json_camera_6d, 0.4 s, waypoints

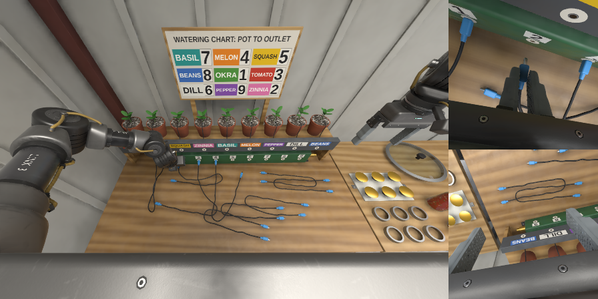R 465 -28 457, 0 62 79, -100 0 0, 110. L -251 84 815, -3 26 97, 99 -10 6, 12. Base. Head 0 52. Camera 784, 0 -62 -79
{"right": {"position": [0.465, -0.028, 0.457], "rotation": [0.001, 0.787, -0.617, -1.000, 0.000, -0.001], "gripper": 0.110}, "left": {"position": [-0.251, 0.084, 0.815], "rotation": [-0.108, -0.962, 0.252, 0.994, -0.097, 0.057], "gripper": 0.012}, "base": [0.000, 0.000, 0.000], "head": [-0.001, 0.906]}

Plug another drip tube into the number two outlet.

{"right": {"position": [0.465, -0.027, 0.457], "rotation": [0.001, 0.787, -0.617, -1.000, 0.000, -0.001], "gripper": 0.110}, "left": {"position": [-0.249, 0.088, 0.837], "rotation": [-0.018, -0.990, 0.143, 1.000, -0.016, 0.012], "gripper": 0.000}, "base": [0.000, 0.000, 0.000], "head": [-0.001, 0.906]}
